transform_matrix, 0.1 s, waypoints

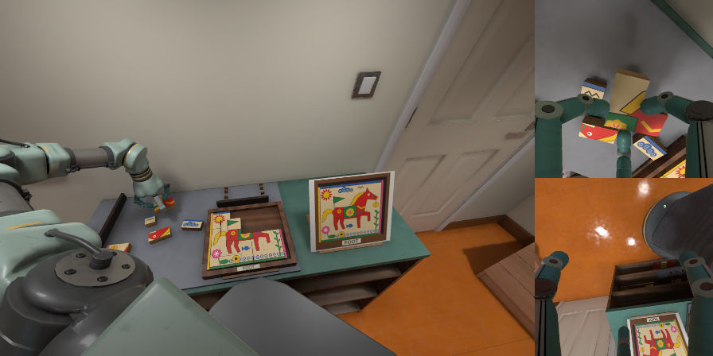R 266 -382 1098, 0 0 -100, 0 100 0, 142, tips 0 -82 147, 71 41 147, -71 41 147. L 286 641 842, 0 1 -100, 97 26 0, 40, tips 0 30 134, 23 -14 133, -24 -13 133. Base. Camera 94 45 1418, 63 39 -68, 52 -85 0
right matrix: -1.000 0.003 -0.003 0.266 0.003 1.000 -0.001 -0.382 0.003 -0.001 -1.000 1.098; gripper: 0.142; thumb: 0.000 -0.082 0.147; index: 0.071 0.041 0.147; middle: -0.071 0.041 0.147
left matrix: -0.259 0.966 0.001 0.286 0.966 0.259 0.009 0.641 0.008 0.003 -1.000 0.842; gripper: 0.040; thumb: 0.000 0.030 0.134; index: 0.023 -0.014 0.133; middle: -0.024 -0.013 0.133
base: 0.000 0.000 0.000

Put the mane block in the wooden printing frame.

left matrix: -0.149 0.989 0.003 0.323 0.989 0.149 0.001 0.535 0.001 0.003 -1.000 0.841; gripper: 0.025; thumb: 0.000 0.023 0.130; index: 0.015 -0.007 0.128; middle: -0.015 -0.007 0.128
